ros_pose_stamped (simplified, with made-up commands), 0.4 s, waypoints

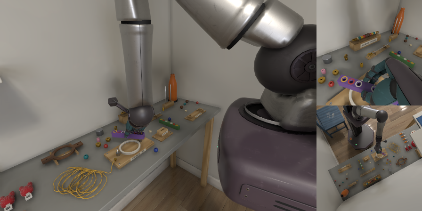R 531 -61 115, 52 8 -85, 25 -97 6, 15, tips 15 29 124, 24 59 126, 6 59 125, -10 42 56, -22 42 51. Base. Camera 139 349 468, 46 -80 -39, -88 -48 -5
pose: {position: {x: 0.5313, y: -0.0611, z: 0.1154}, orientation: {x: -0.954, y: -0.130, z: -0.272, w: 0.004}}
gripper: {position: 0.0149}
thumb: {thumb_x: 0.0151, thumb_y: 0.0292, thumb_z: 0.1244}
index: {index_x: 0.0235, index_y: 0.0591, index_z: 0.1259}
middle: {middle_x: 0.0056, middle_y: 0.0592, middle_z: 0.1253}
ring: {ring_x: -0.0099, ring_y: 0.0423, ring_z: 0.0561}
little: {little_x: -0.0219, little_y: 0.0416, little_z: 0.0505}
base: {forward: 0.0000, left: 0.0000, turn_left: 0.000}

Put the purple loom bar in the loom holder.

pose: {position: {x: 0.4881, y: -0.1526, z: 0.1188}, orientation: {x: -0.957, y: 0.111, z: -0.258, w: -0.079}}
gripper: {position: 0.0001}
thumb: {thumb_x: 0.0171, thumb_y: 0.0471, thumb_z: 0.1192}
index: {index_x: 0.0219, index_y: 0.0494, index_z: 0.1227}
middle: {middle_x: 0.0053, middle_y: 0.0506, middle_z: 0.1214}
ring: {ring_x: -0.0100, ring_y: 0.0421, ring_z: 0.0563}
little: {little_x: -0.0213, little_y: 0.0412, little_z: 0.0508}
